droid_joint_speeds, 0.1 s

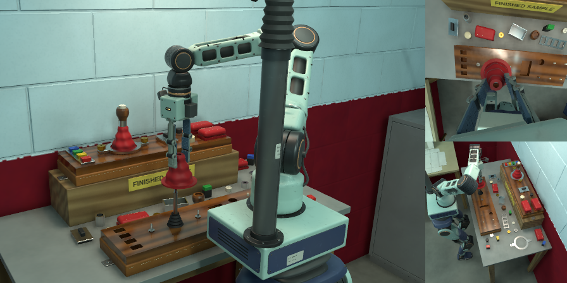R joints 57 54 111 130 -50 82 56, 319 112 270, 0 -1 -100, 35 -94 1, 45. Torso joints 404. Base. Camera -784 778 751, 77 -55 -32, -57 -82 3

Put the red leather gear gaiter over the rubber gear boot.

[-0.11, -0.04, -0.09, 0.01, -0.02, -0.08, 0.07, 0.71, 0.000, 0.000, 0.000, 0.00]
